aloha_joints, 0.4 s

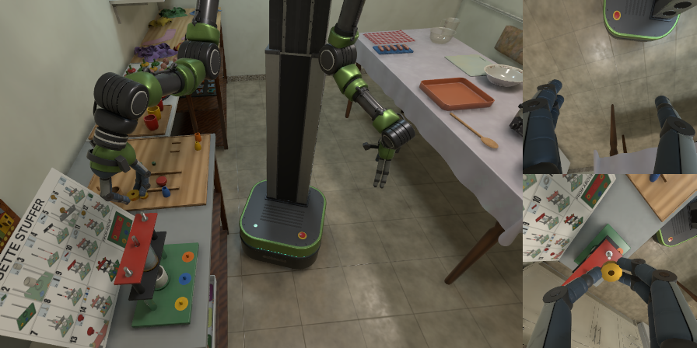R joints 0 32 76 -14 -71 -159, 701 -253 306, -1 0 -100, -93 37 1, 19, tips 0 -18 145, 12 18 146, -12 17 146. L joints 47 -18 90 -28 -100 -45, 163 387 27, 1 0 -100, -100 0 -1, 126, tips 0 75 145, 12 -74 147, -12 -74 147. Torso joints 816. Base. Camera 1051 167 809, -68 -20 -70, -26 97 -2
[0.818, -0.317, 1.571, -0.492, -1.752, -0.779, 1.00, 0.000, 0.075, 0.145, 0.012, -0.074, 0.147, -0.012, -0.074, 0.147, 0.005, 0.554, 1.323, -0.247, -1.243, -2.771, 0.15, 0.000, -0.018, 0.145, 0.012, 0.018, 0.146, -0.012, 0.017, 0.146, 0.816, 0.000, 0.000, 0.000]

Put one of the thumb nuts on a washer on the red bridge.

[0.821, -0.322, 1.579, -0.493, -1.750, -0.784, 1.00, 0.000, 0.075, 0.145, 0.012, -0.074, 0.147, -0.012, -0.074, 0.147, 0.007, 0.548, 1.340, -0.244, -1.250, -2.775, 0.03, 0.000, -0.004, 0.139, 0.012, 0.006, 0.141, -0.012, 0.005, 0.142, 0.816, -0.002, -0.001, 0.000]
